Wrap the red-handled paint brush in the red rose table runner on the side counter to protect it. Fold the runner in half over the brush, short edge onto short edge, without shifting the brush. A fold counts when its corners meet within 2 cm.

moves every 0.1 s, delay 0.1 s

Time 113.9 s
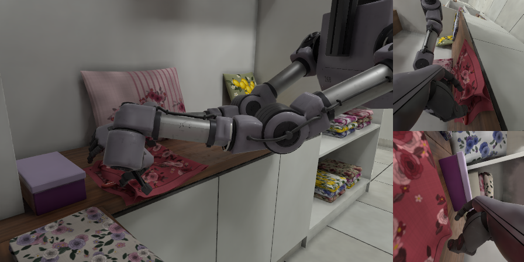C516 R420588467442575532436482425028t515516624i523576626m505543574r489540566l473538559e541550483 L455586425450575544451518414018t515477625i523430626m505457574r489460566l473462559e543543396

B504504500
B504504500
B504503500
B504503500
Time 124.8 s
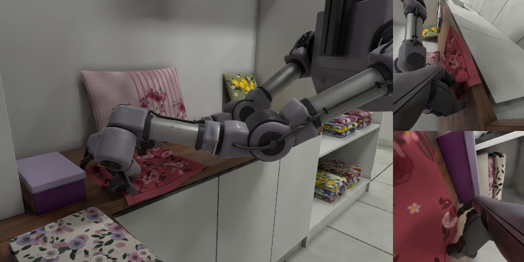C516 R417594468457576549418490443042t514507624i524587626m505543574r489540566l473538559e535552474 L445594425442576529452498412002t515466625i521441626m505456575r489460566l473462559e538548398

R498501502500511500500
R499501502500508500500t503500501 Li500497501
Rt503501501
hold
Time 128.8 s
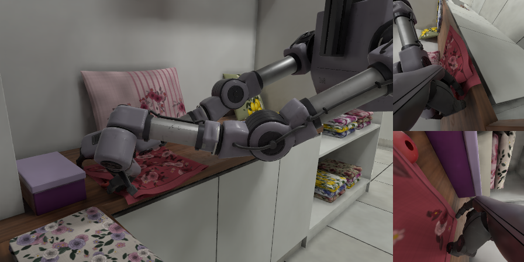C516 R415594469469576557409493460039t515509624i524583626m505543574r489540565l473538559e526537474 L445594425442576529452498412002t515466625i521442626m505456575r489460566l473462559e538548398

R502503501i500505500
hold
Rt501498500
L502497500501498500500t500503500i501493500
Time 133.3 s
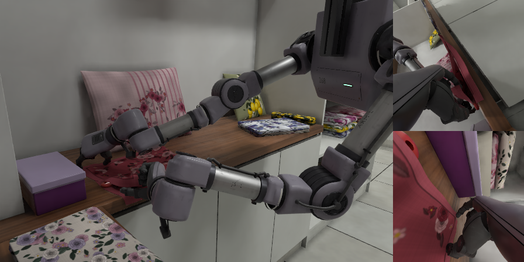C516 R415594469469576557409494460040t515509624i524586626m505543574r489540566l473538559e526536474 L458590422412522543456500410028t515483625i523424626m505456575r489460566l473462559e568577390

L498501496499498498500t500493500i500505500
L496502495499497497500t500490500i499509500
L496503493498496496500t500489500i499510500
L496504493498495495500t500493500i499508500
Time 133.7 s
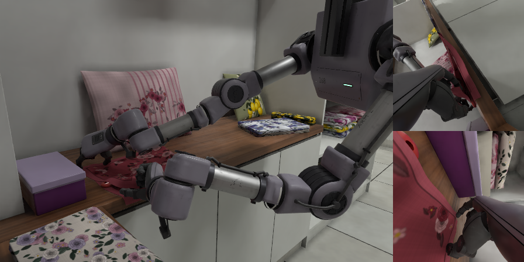C516 R415594469469576557409494460040t515509624i524586626m505543574r489540566l473538559e526536474 L457591420412525540459500409017t515475625i522430626m505456575r489460566l473462559e568577390

Rt501501500 L496504493498495495500t500495499i499506499m500500499r500500499
Ri500497500 L496504492498495495500t500500499i500502500m500501500r500500499
L496504491498495495500t500498500i500503500r500500501
L496504491498495495500t500496499i499505499m500500499r500500499
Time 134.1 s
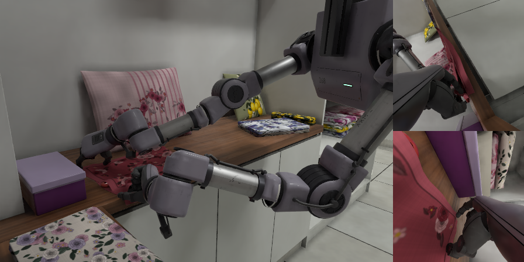C516 R415594469469576557409494460040t515509624i524586626m505543574r489540566l473538559e526536474 L455592416411532533465500406008t515470624i522437626m505457574r489460565l473462559e567576390

L496503492499495496500t500501501i500501500m500499500r500500501
L496503492499496496500t500499500i500501500
L496503490499497497500t500496499i499505499m500500499r500500499
L497501488499498498500t500499500i500500501m500501500r500501500
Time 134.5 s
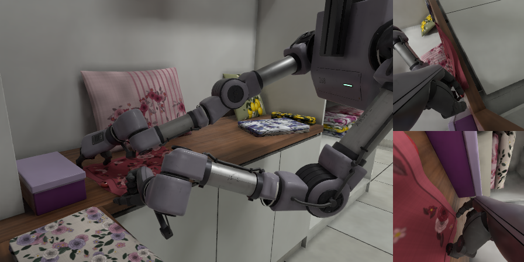C516 R415594469469576557409494460040t515509624i524585626m505543574r489540566l473538559e526536474 L453594413412538527471500404006t515469624i522440625m505456574r489460566l473462559e566576390

L499500487499499498500i500499500r500501500
L505499485m500500501r500500501
L510499485
L509500490i500499500
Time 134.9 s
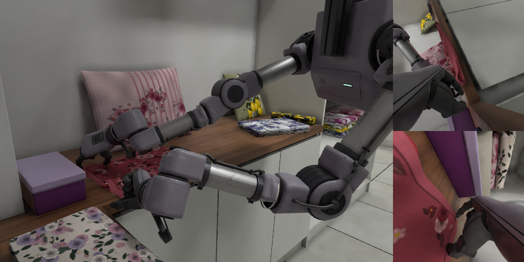C516 R415594469469576557409494460040t515509624i524585626m505543574r489540566l473538559e526536474 L453593407412540525472500404004t515468624i522440625m505457574r489461566l473462559e565575386

Ri500498500
hold
Rt501500500
hold
R502500501i500499500 L500496502500501498500
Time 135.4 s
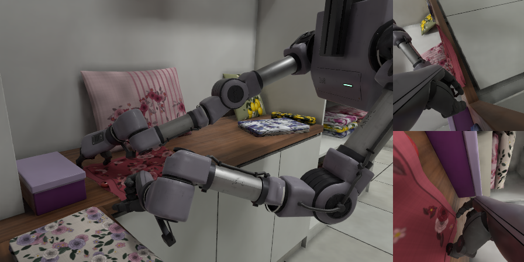C516 R415594469469576557409494460040t515509624i524585625m505543574r489540566l473538559e526536474 L454593405412540526472500404005t515468624i522439625m505457574r489460566l473462559e567576384

R502494501 L499487506499501495500
R502490500500498500500t500499500 L498483510498502493500
R501491502500493500500i500501500 L497488512497502493500
R502495504500488500500t499498500 L496494513497503495500
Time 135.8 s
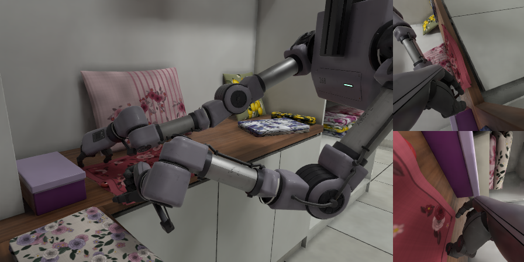C516 R416592469469576556410494458039t516509624i524584625m505543574r489540566l473538559e528540473 L454589408416547527470500405005t515468624i522439625m505457574r489460566l473462559e564574386

R503497505500486500500 L496497514497503495500
R503497504500486500500 L497498513497502495500
R502496504500486501500 L496496513497502496500
R505497504501487500500 L494499517496503495500
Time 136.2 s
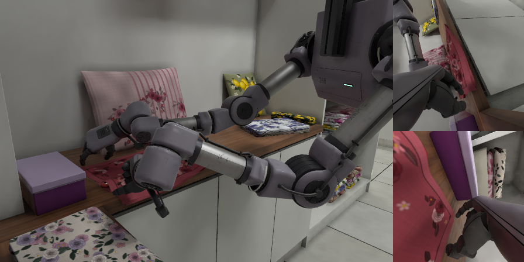C516 R416590471458577549419494441041t515508624i524585625m505543574r489540566l473538559e533550474 L453588413420554527467498406005t515468624i522439625m505457574r489460566l473462559e559571391

R511500502503487497500 L492504526495506491500
R512503501504488496500 L492509528495506490500
R508506501503491497500 L495511520497504494500
R505509501501495498500 L498512509
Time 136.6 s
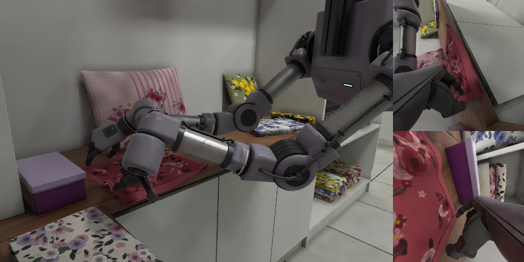C516 R420590471452576544431498428041t515508624i524585625m505543574r489540566l473538559e537556476 L450590423428563529460496409005t515468624i522439625m505457574r489460566l473462559e552565398

R503510500 L501511503
R501507500500499499500 L500507500
R499503500 L500504500
hold
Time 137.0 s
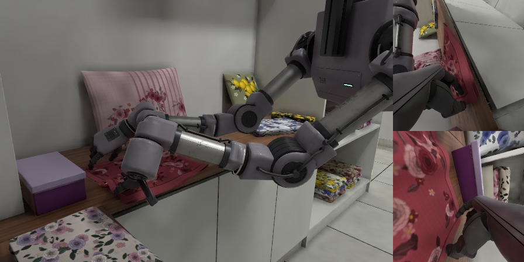C516 R421593471452577542434500425041t515508624i524585625m505543574r489540566l473538559e538557477 L450594425429564529459496409005t515468624i522440625m505457574r489460566l473462559e551564400

hold
Ri500502500
L501502499i500499501
L501502498
R501503498 L501502497i500498501
R501503496i500502501 L501503495
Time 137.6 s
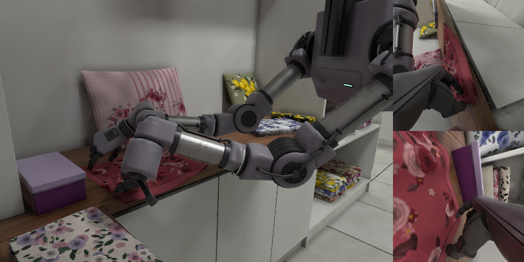C516 R420593471452577542434499425042t515507624i524585625m505543574r489540566l473538559e538557477 L450593425429564529459496409005t515468624i522440626m505457574r489460566l473462559e551564399

R501502494 L501503493
R502502492 L501503492
R502503492i500503500 L502503491
R502503493 L502503492
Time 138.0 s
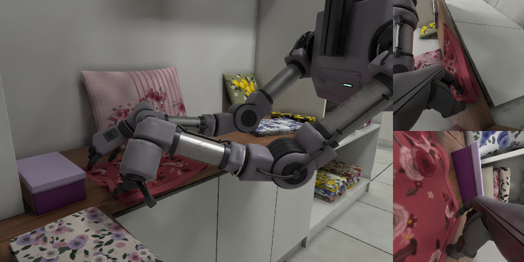C516 R420593469452577542434499425042t515507624i524585626m505543574r489540566l473538559e538556476 L449593423429564530459497409006t515468624i522438626m505457574r489460566l473462559e551564398

R502503494 L502503493i500501499
R502501496 L502501495
R502498497i500503499 L502498497i500502499
R501492498 L501491498
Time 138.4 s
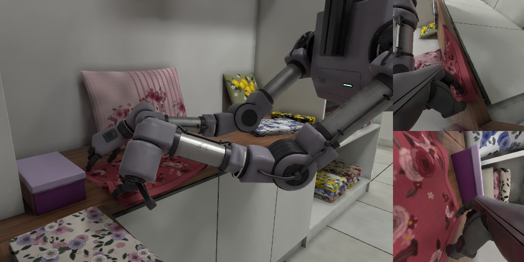C516 R421593468452577542433500425042t515507624i524586626m505543574r489540566l473538559e538556475 L450593421429564529459496409005t515468624i522438625m505457574r489460566l473462559e551564397

R500483499 L500483499
R499472500i500499500 L499472500
R500470500i500498500 L499470501
R500480500 L499480500
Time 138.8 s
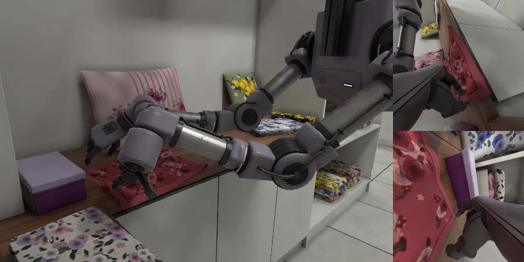C516 R421585467452577542434500425043t515507624i524587625m505543574r489540566l473538559e537555474 L450585420429564529459496409005t515468624i522440625m505457574r489460566l473462559e550563397

L500494500
hold
hold
R489507496502498503500
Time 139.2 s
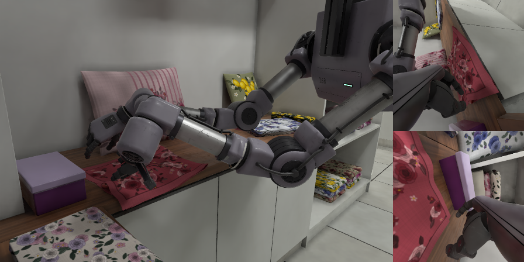C516 R421582467452577542434500425042t515507624i524586625m505543574r489540566l473538559e537554473 L450582421429564529459496409005t515468624i522440625m505457574r489460566l473462559e549562397

R478515491503496506500
R475521489503496506500
R480521491503498505500
R487519493
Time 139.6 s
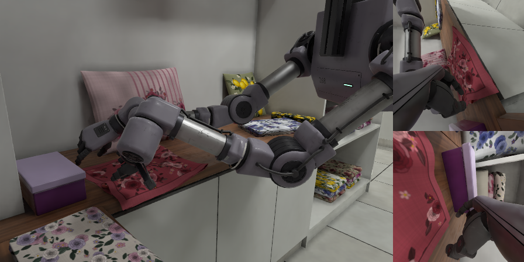C516 R413588464446572543437499423042t515507624i524586625m505543574r489540566l473538559e533549474 L450582421429564529459496409005t515468624i522440625m505457574r489460566l473462559e549562397

R494516495
R498512498
R500510500
R501505503
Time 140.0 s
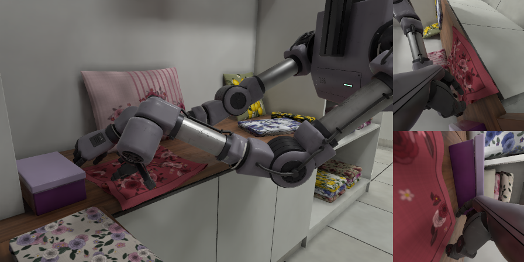C516 R410593463445571544437499423042t515507624i524586625m505543574r489540566l473538559e528542475 L450582421429564529459496409005t515468624i522440625m505457574r489460566l473462559e549562397

R503503505
R504503509
R505503510i500498501
R505503511
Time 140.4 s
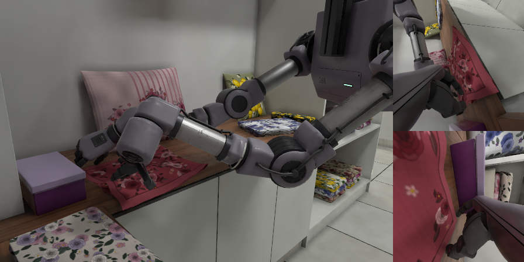C516 R411594465444570544437498422043t515507624i524588625m505543574r489540566l473538559e529544475 L450582420429564529459496409005t515468624i522440625m505457574r489460566l473462559e549562397

R505503510
Ri500495500
R502503504
hold
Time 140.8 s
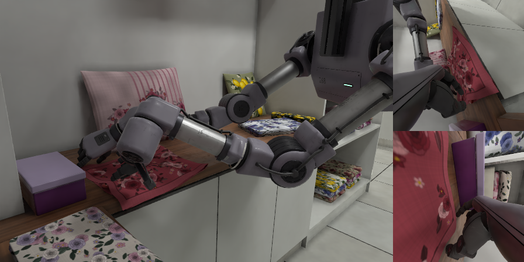C516 R412593467444570544437498422043t515507624i524587626m505543574r489540566l473538559e531548476 L450582420429564529459496409005t515468624i522440625m505457574r489460566l473462559e549562397

Ri500496500
Ri500496500
R502500501
R502495501i500496500
R503487501
R505480501i500501500
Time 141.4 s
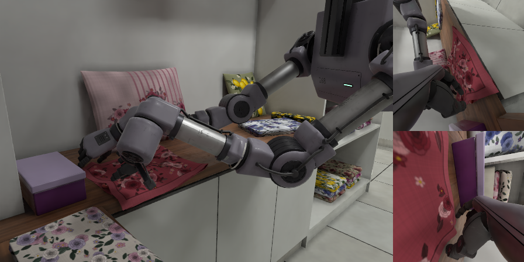C516 R412593468444571544437498422041t515507624i524583626m505543574r489540566l473538559e532549476 L450582421429564529459496409005t515468624i522440625m505457574r489460566l473462559e549562397

R510477503499500498500i500503500
R514478504498500497500
R510485504
R504494502499500499500
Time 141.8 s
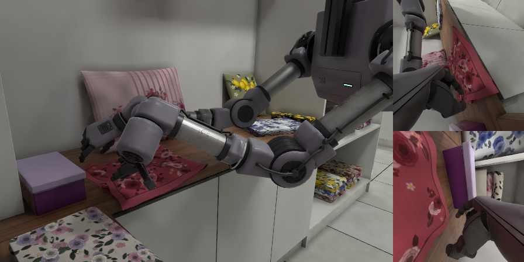C516 R416584469446572543437499422041t515507624i524585626m505543574r489540566l473538559e535553476 L450582421429564529459496409005t515468624i522440625m505457574r489460566l473462559e549562397

hold
hold
R502491500 L502491499t500502500i500497500
R504480499 L504480499t500506500i501494500
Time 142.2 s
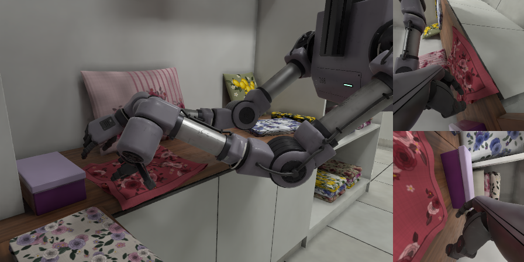C516 R417583469446573542437498422042t515508624i524585626m505543574r489540566l473538559e536554476 L450582421429564529459496409005t515468624i522440625m505457574r489460566l473462559e549562397

R508469498 L507469498t500509500i501491500
R511465497 L511464498t500511500i501489500
R515463497 L515463497t500511500i501489500
R517464496 L518465496t500512500i501489501
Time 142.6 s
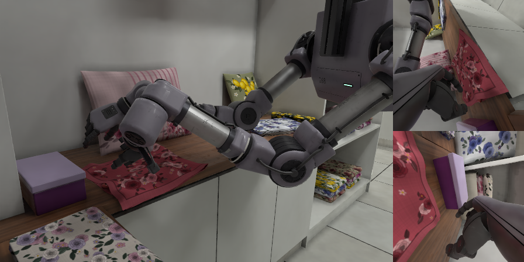C516 R420572468446573542437498422042t515507624i524585626m505543574r489540566l473538559e537554474 L453571420429564529459496409018t515476624i522431625m505457574r489460566l473462559e549562397

R517469496 L517470496t500512500i501489500
R516476495 L515476496t500510500i501491500
R510487497 L509487497
hold
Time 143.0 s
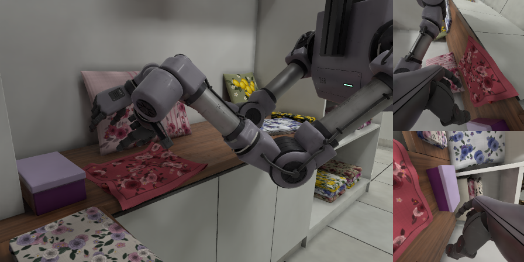C516 R427559467446573542437498422042t515507624i524585626m505543574r489540566l473538559e539554469 L460558418429564529459496409038t515490624i524417625m505457574r489460566l473462559e550563397

hold
hold
hold
hold
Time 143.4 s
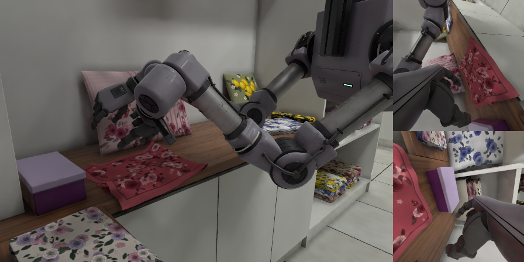C516 R428558466446573542437498422042t515507624i524585626m505543574r489540566l473538559e539554469 L461557418429564529459496409042t515493624i524415625m505457574r489460566l473462559e550563397

L499499500
hold
hold
hold
hold
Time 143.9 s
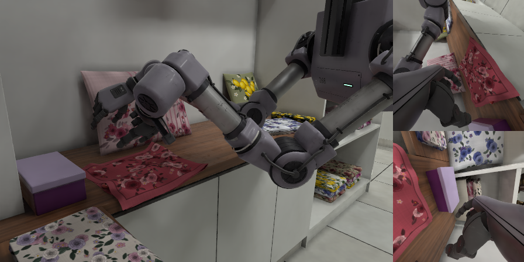C516 R428558466446573542437498422042t515507624i524585626m505543574r489540566l473538559e539554469 L460557418429564529459496409042t515493624i524415625m505457574r489460566l473462559e549563397

hold
hold
hold
hold
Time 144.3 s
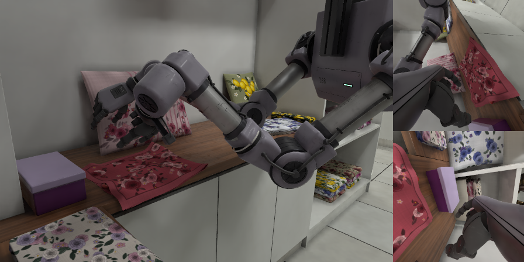C516 R428558466446573542437498422042t515507624i524585626m505543574r489540566l473538559e539554469 L460557418429564529459496409042t515493624i524415625m505457574r489460566l473462559e549563397

hold
hold
hold
hold
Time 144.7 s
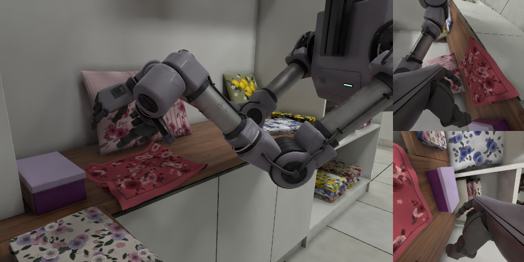C516 R428558466446573542437498422042t515507624i524585626m505543574r489540566l473538559e539554469 L460557418429564529459496409042t515493624i524415625m505457574r489460566l473462559e549563397

done
